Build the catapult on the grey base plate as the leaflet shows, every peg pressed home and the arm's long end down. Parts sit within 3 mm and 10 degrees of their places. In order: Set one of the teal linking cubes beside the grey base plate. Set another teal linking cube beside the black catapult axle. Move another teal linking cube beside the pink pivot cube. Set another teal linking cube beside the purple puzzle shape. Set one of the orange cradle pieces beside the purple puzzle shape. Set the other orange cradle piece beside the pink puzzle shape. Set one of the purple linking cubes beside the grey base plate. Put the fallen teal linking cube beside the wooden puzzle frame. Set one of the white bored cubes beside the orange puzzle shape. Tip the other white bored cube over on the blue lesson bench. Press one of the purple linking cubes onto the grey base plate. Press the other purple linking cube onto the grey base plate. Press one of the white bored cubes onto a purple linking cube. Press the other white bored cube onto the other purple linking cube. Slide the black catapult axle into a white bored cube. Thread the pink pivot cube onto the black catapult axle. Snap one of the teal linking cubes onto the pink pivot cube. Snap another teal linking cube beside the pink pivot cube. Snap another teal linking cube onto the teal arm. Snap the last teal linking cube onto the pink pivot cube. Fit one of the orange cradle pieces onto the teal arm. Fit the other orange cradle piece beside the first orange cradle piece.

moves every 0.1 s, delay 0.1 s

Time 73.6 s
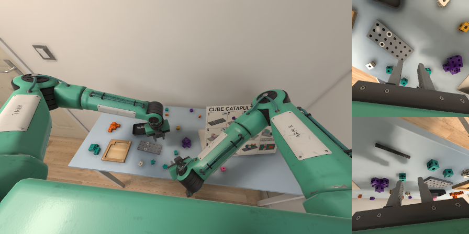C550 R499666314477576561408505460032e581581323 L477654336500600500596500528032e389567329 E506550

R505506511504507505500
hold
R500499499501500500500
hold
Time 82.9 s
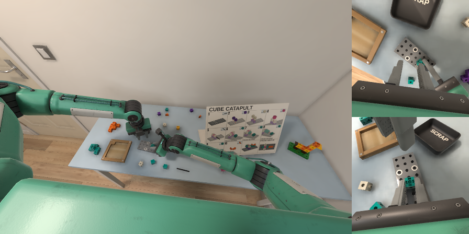C550 R464674336433569528538499593019e587636285 L454654338500600500596500528032e370564316 E506550

hold
R501508499
R501504499
R501500499
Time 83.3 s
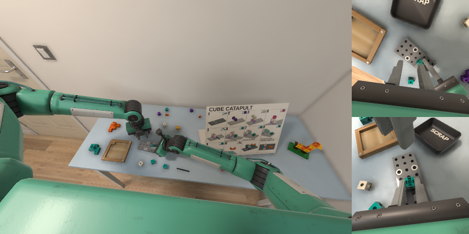C550 R465674336433569528538498593019e587636285 L454654339500600500596500528032e371564316 E506550

hold
R501500499
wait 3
R500501499
R500503499
R500506499
R501509499
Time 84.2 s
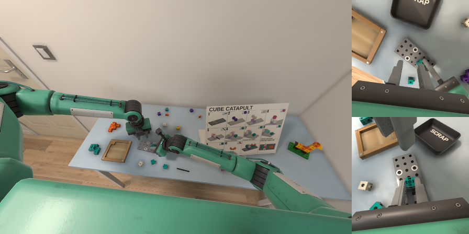C550 R464674336433569528538499593019e587636285 L454654338500600500596500528032e370564316 E506550

R501512499
hold
hold
R501503499
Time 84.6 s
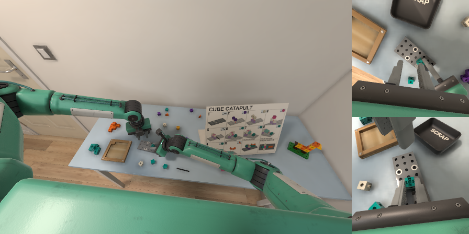C550 R464675337433569528538498593019e587636285 L454654339500600500596500528032e370564316 E506550

R501499498
R501498498
hold
hold
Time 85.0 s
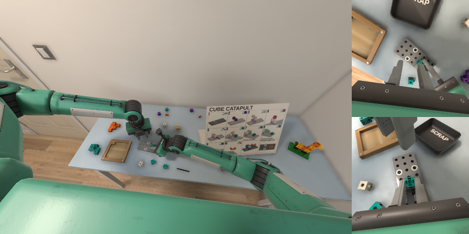C550 R465674336433569528538499593019e587636284 L454654338500600500596500528032e371564316 E506550

hold
R500501499
hold
R500504499
R501507499
R501511499
R501514499
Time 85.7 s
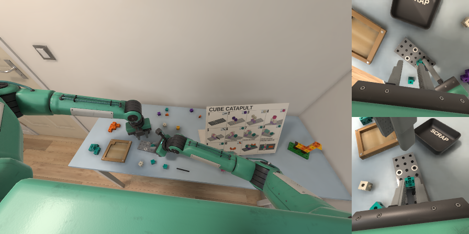C550 R464674336433569528538499593019e587636285 L454654338500600500596500528032e370564316 E506550

R501515499
R501514499
R501504499
R501499499
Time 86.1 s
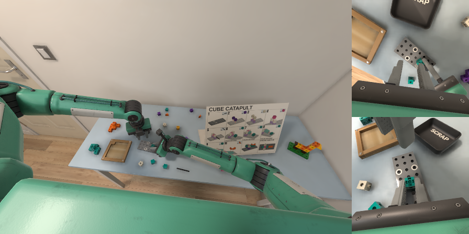C550 R464675337432568529538498593019e587637285 L454654339500600500596500528032e370564317 E506550

R501498499
hold
hold
hold
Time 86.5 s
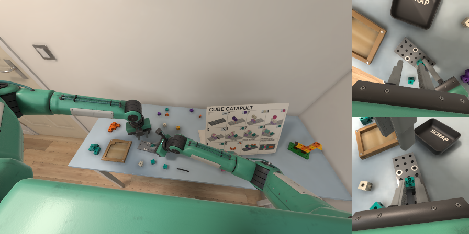C550 R465674336433569528538499593019e587636285 L454654338500600500596500528032e370564316 E506550

R501501499
hold
R500504499
R500508499
R501513499
R501516499
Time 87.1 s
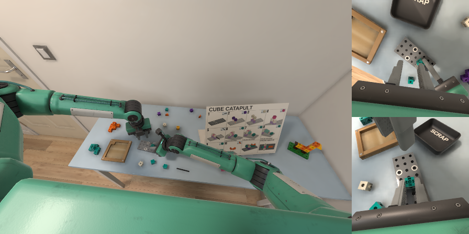C550 R464674336433569528538498593019e586636285 L454654339500600501596500528032e370564316 E506550

R501517499
R501512499
R501506499
R501499499
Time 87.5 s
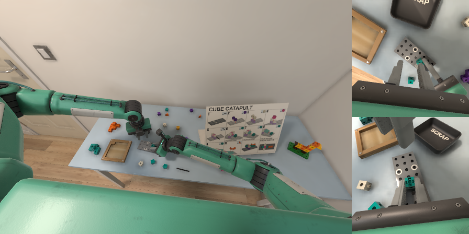C550 R464675337433568529538498593019e587637285 L454654339500600500596500528032e370564317 E506550

R501498499
hold
hold
hold
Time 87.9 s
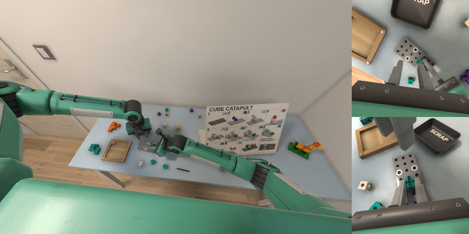C550 R465674336433569528538499593019e587636285 L454654338500600500596500528032e370564316 E506550

R500501498
hold
R500505499
R500509499
R501514499
R501518499
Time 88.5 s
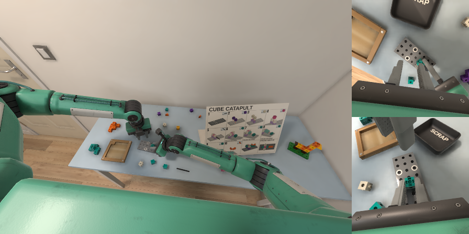C550 R464674336433569528538499593019e586636285 L454654338500600500596500528032e370564316 E506550

R501519499
R501514499
R501507499
R501499499
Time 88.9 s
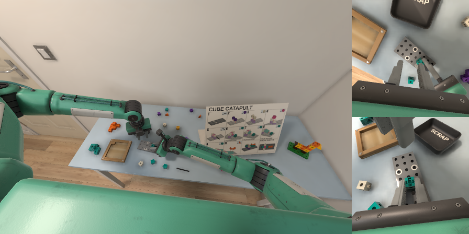C550 R464675337432568529538498593019e586637284 L454654339500600501596500528032e370564317 E506550

R501498499
R501498498
R501501498
hold
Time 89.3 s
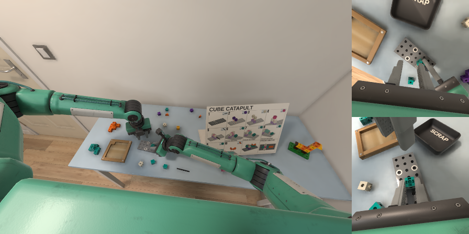C550 R465674336433569528538499593019e587637284 L454654338500600500596500528032e371564316 E506550

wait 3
R501505499
R501510499
R501516499
R501520499
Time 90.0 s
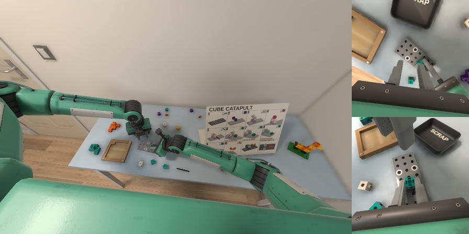C550 R464674336433569528538499593019e586637285 L454654339500600500596500528032e370564316 E506550

R501519499
R501516499
R501508499
R501499499
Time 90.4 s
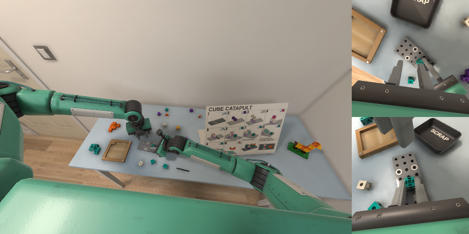C550 R464675337432568529538498593019e586637284 L454654339500600501596500528032e370564317 E506550

R501497499
hold
hold
hold
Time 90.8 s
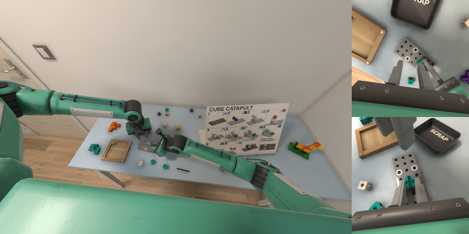C550 R465674336433569528538499593019e587637284 L454654338500600500596500528032e371564316 E506550

R500501498499500499500
hold
R501502499499500500500
R501503499
R501504499
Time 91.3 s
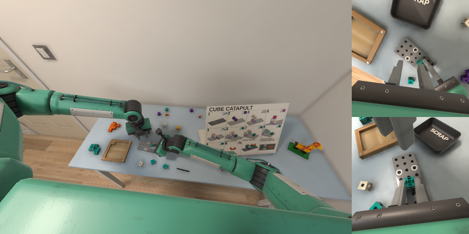C550 R465674336434569528538499593019e587637284 L454654338500600500596500528032e370564316 E506550

R501505499
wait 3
R501506499499500499500
R501506499499501499500
R501507499499501498500
